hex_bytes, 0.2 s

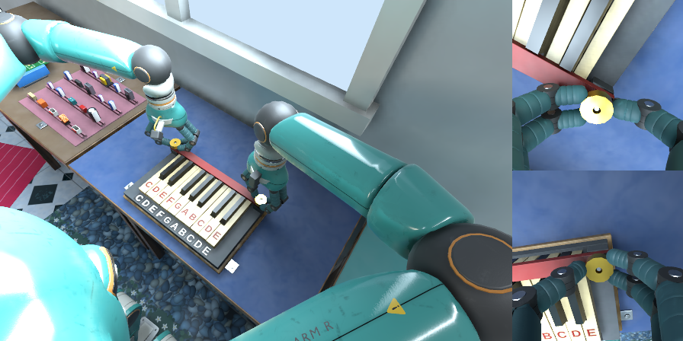R 48 545 309, -3 100 1, 74 2 -67, 18, tips 0 -19 145, 12 16 146, -12 17 147. L -170 564 464, 3 100 -1, -99 3 14, 19, tips 0 20 129, 12 -17 130, -12 -16 130. Base. Camera 619, 5 82 57, 100 -7 0

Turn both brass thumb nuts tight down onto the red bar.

800800800800800800F9F8007E9809800800800800800800800800800800800800F7F8008008008007EE80C800800800800800800
